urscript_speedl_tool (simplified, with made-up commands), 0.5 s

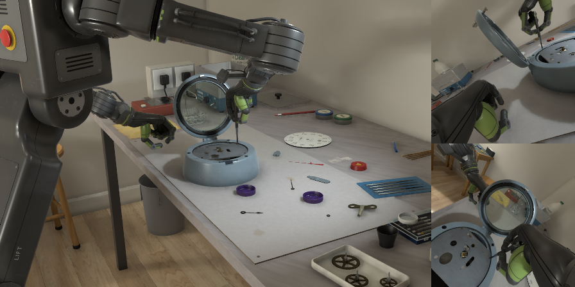R 40 434 1406, -2 100 8, -44 -8 89, 0, tips 18 36 106, 19 54 108, 7 45 62, -10 43 56, -22 42 50. L -171 528 1507, 37 93 -1, -79 31 -53, 3, tips 17 -34 107, 18 -60 107, 6 -43 74, -10 -40 66, -21 -39 59. Base. Camera 554, -1 33 94, 100 4 0

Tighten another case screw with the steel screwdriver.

right: speedl(in_tool([0.002, 0.004, 0.003, 0.01, -0.10, 1.11]), a=5)
right: rq_move(255)
right: set_thumb([0.000, 0.000, 0.000])
right: set_index([0.000, 0.000, 0.000])
right: set_middle([0.000, 0.000, 0.000])
right: set_ring([0.000, 0.000, 0.000])
right: set_little([0.000, 0.000, 0.000])
left: speedl(in_tool([0.000, 0.000, 0.000, 0.00, 0.00, 0.00]), a=5)
left: rq_move(247)
left: set_thumb([0.000, 0.000, 0.000])
left: set_index([0.000, 0.000, 0.000])
left: set_middle([0.000, 0.000, 0.000])
left: set_ring([0.000, 0.000, 0.000])
left: set_little([0.000, 0.000, 0.000])
set_base([0.000, 0.000, 0.000])
